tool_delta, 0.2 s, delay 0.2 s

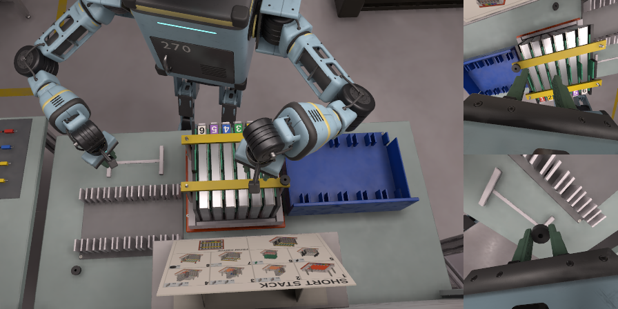R -411 1197 450, 1 100 0, -55 0 -84, 29. L 74 920 314, 0 100 -1, -91 1 42, 44. Base. Camera 2119, 1 93 37, 100 -1 0

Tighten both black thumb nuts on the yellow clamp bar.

R500500499500500500472 L499499499500500500500 B497505595
